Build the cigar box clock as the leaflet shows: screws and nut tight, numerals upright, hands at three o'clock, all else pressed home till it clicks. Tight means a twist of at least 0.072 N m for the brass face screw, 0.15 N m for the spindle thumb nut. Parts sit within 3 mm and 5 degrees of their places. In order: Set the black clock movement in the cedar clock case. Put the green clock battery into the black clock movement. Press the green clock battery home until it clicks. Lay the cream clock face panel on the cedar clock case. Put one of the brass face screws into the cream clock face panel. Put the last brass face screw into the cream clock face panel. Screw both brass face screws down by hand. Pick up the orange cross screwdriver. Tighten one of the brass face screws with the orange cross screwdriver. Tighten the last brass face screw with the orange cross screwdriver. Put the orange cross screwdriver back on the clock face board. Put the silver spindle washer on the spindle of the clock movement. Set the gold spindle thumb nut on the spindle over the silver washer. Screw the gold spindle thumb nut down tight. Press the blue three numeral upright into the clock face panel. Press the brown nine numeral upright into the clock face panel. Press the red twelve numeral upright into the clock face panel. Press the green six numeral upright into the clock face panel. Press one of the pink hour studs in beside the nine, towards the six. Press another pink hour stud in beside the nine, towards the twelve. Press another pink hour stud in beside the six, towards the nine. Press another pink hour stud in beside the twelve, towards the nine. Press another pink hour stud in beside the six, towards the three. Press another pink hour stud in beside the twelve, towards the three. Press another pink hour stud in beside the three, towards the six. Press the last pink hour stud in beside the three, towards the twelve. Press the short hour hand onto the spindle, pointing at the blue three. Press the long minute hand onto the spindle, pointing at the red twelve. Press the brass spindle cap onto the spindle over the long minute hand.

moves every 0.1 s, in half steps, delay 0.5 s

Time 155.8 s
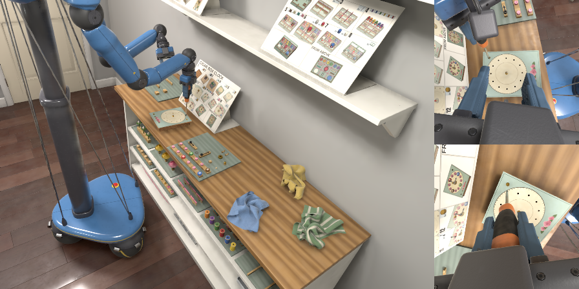C537 R480713634498599512463510408030e427667571 L456693647525575438406505467046e375677649

R478492486527476501500
R478490486528476499500
R479490486527476495500
R479490486528476493500 L500500500
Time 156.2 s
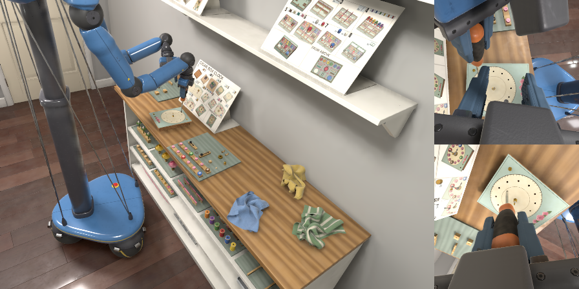C537 R476712631490595530482528406030e423671563 L460701637521575437406500467046e375677647

R479490486530476494500
R479490486528478493500
R479490486528480493500
R479490486528480493500
